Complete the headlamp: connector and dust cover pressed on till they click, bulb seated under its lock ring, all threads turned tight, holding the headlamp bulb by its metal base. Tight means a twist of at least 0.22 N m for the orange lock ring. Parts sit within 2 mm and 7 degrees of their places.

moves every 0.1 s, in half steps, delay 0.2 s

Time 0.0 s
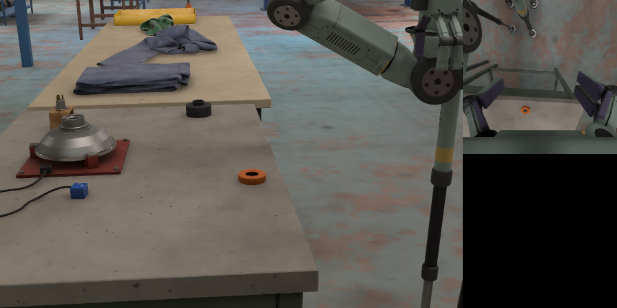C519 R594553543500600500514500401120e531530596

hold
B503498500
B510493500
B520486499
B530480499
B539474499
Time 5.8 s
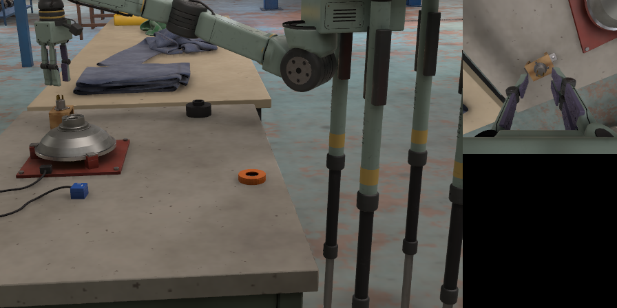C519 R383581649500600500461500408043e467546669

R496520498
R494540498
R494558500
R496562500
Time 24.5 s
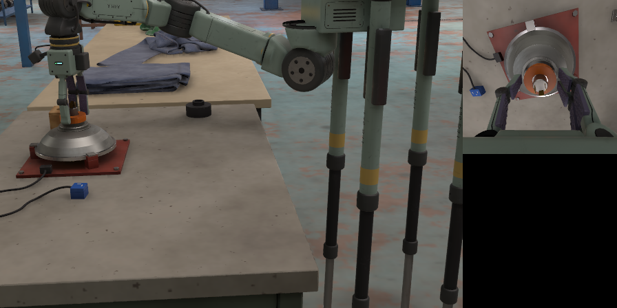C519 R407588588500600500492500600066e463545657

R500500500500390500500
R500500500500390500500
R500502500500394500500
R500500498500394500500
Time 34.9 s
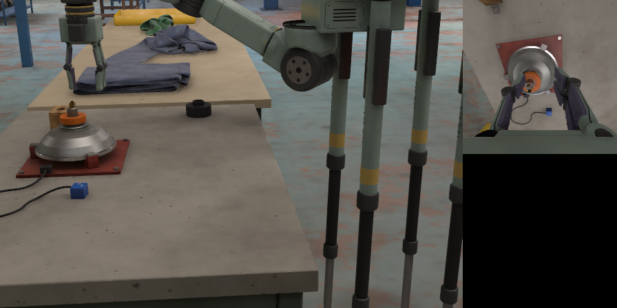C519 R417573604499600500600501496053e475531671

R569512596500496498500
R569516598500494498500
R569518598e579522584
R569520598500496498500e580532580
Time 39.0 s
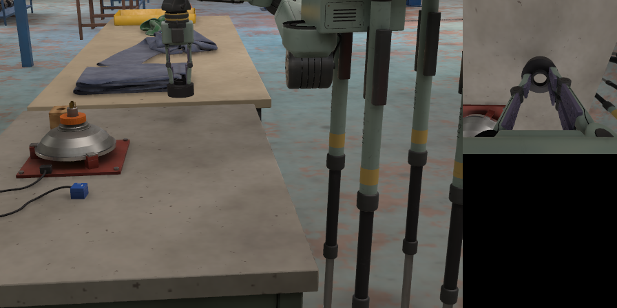C519 R457582661501600500599499511032e529537712

R433460406498496500500e393478448
R433462402500496500500e402464435
R435464401500496502500e410466429
R433468404500496502500e414476425
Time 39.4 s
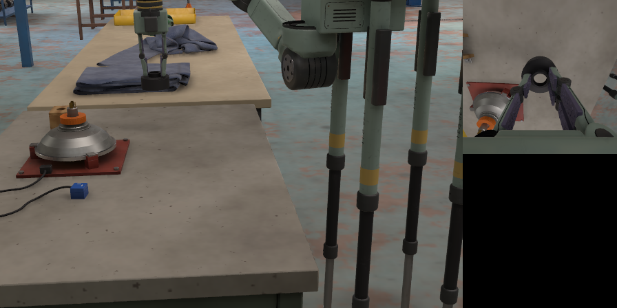C519 R443573640501600500599499515032e505532701

R431470404498496502500e406502423
R428472400498496502500e405510415
R430478400500496502500e417502406
R431482402500496502500
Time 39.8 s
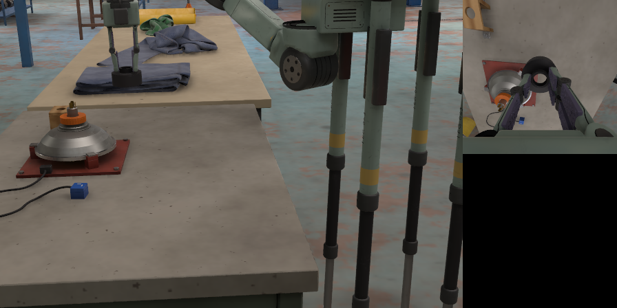C519 R428566619501600500598499517032e485530684

R431486402500496502500
R433496406500496502500
R439506415
R455516438498498504500
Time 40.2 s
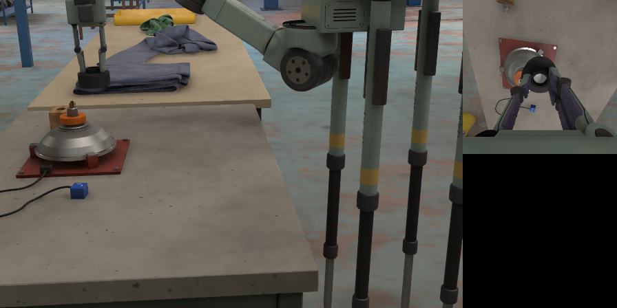C519 R414563598502600500598498520032e471529661

R472524463
R485520487
R494512496
hold
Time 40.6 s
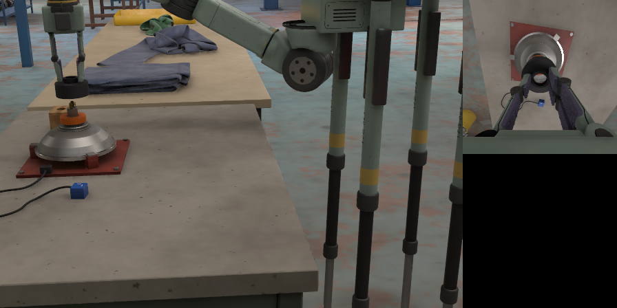C519 R407566588500600500598500521032e466532651

hold
hold
hold
R500518502
R498536502
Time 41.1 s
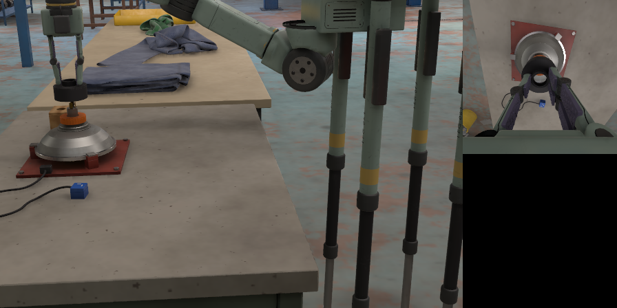C519 R407567588500600499598500521032e466532651

R498548502
R500550500
R500542500
R500534500
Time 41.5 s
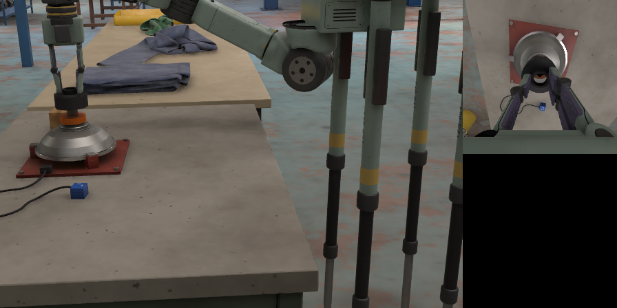C519 R407575589500600500598500521032e465535654

R500528500
R500524500
R500518500
R500516500
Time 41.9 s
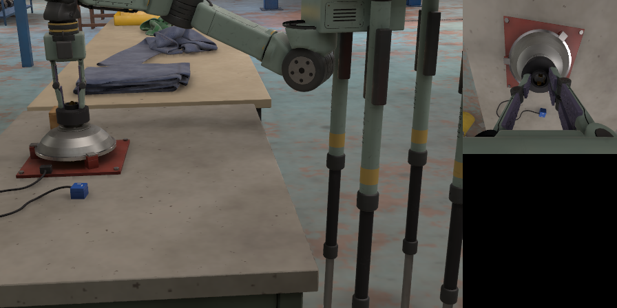C519 R407582589500600500598500521032e465538656

R500516500
R500520500
R500524500
R500530500
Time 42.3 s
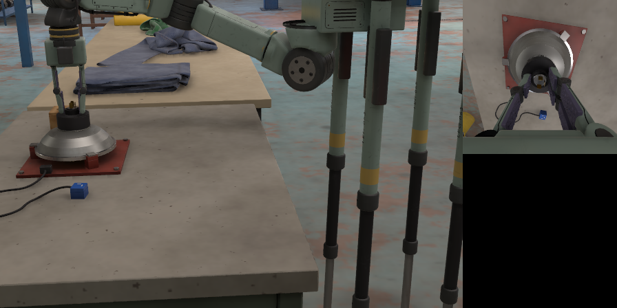C519 R407584589499600499598501521032e465539656

R500532500
R500530500
hold
hold
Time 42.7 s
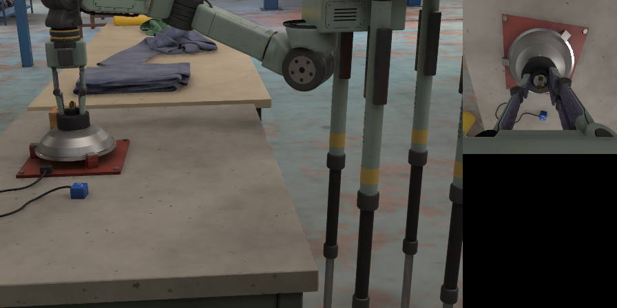C519 R407585588499600499598501521032e464539657

R500516500
R500506500
R500500500
R500496500
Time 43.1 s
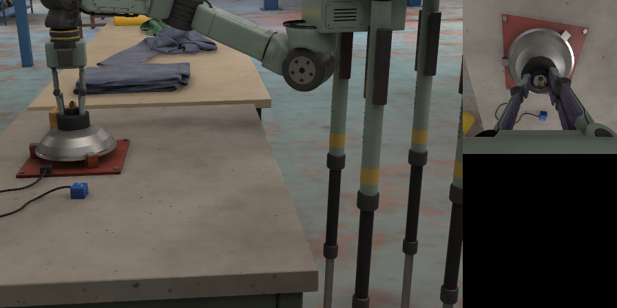C519 R406585588499600500598501521032e465539657

R500494500
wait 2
R500496500500500498513
R500498500
R500500500
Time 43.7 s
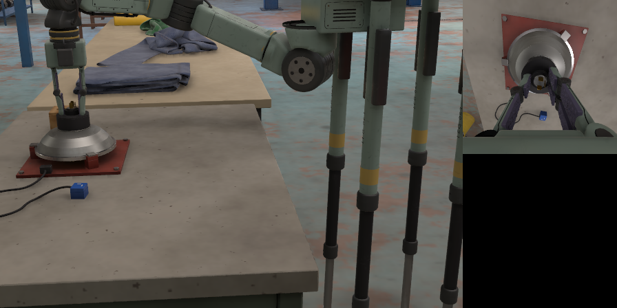C519 R406584588500600500598500521032e465539656

hold
hold
hold
hold
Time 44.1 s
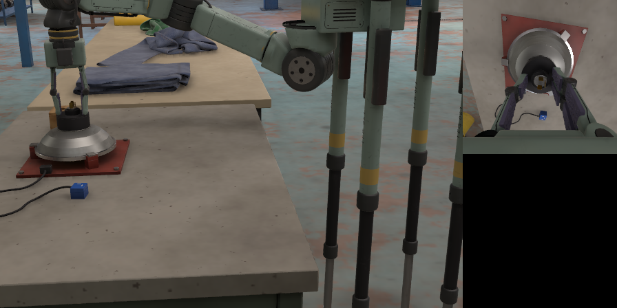C519 R406584588500600500598500521045e464539656

hold
R500482500500500500505
R502460498500496500500
R505438484500480500500
R510434465500464502500
R518458433502450500500
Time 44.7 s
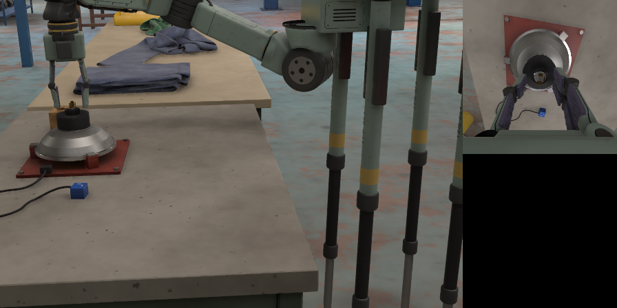C519 R407577587500600499596500527050e465536654

R525492405502442500500
R528520390500438500500
R528534392500438500500
R526544396500438500500
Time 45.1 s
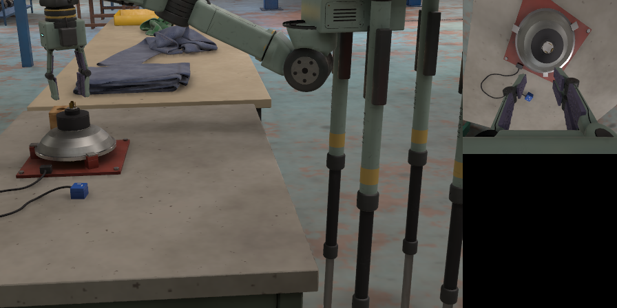C519 R411573569500600500578499562050e462535640

R527552398498436500500
R525558405498438502500
R525564410498440502500
R522568421500444500500
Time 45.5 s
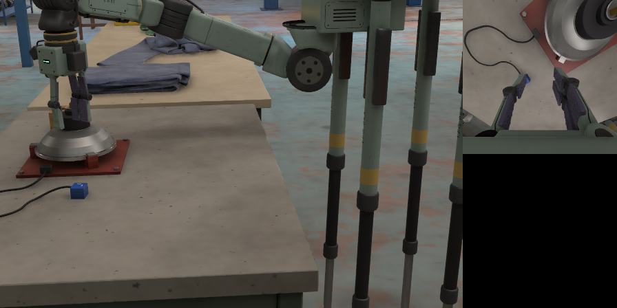C519 R417584548500600500542500591050e460542625

R515566439500452500500
R510556459498468500500
R505544480498482500500
R502524494
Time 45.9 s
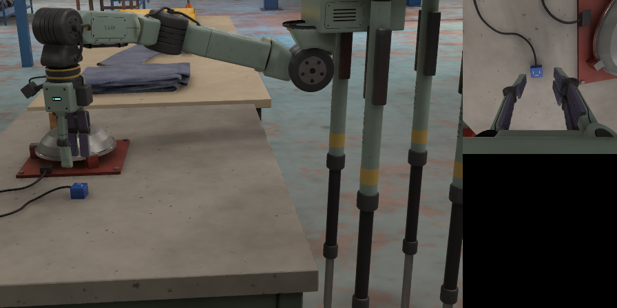C519 R420597534501600501508499600050e459549615

hold
R500500500
hold
R500502500
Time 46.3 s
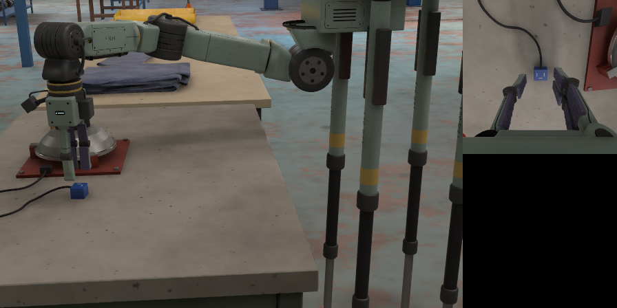C519 R421600533500600500505500600050e458551615

R502514502500498500500
R506526502
R506536502e492526508
R504538502e495524510
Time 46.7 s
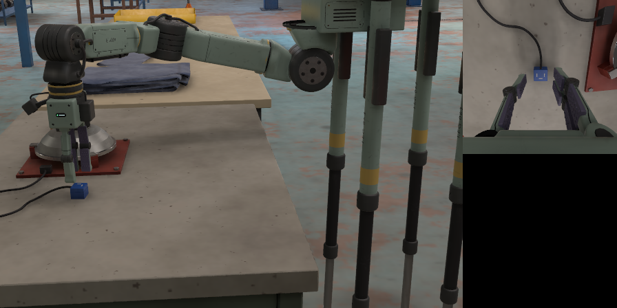C519 R421603534500600500504500600050e458552616

R502532502e496516508
R500524500500500500460
R500514500500500500460
R500508500500500500460
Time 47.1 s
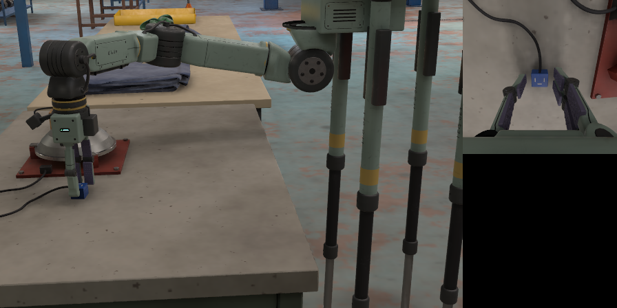C519 R422610534500600500504500600050e457556617

R500502500500500500460
R500500500500500500461
hold
hold
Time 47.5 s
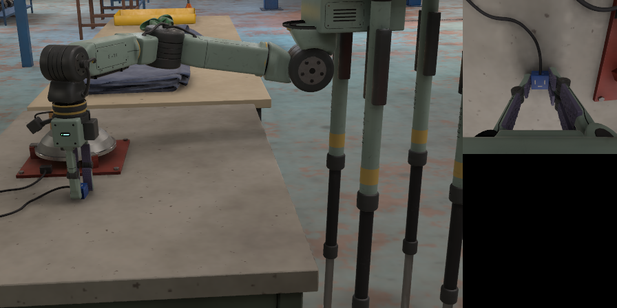C519 R422611534500600500504500600029e457557617

hold
hold
R500480502
R498460504
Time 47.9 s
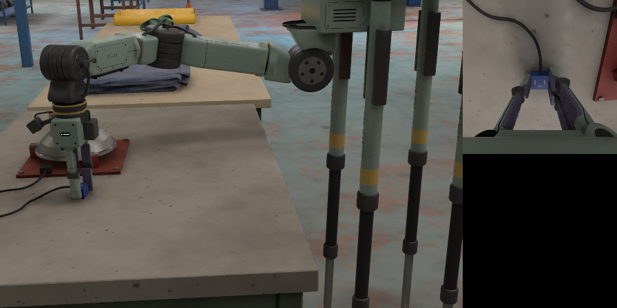C519 R422611534500600500504500600029e457557617

R495436518500498500500
R492424532500496500500
R485416553500494500500
R482416567500494500500
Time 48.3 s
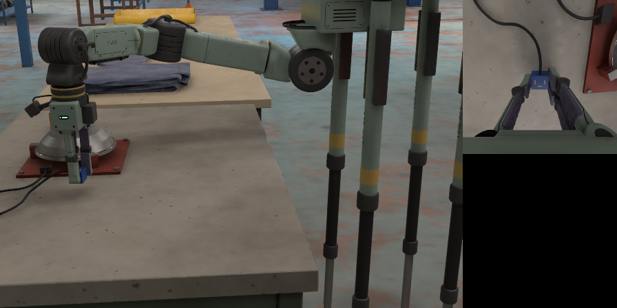C519 R421599538500600500503500600029e458551619

R478422579500494500500
R477428585502494500500
R475434591502494498500
R475442593502494498500
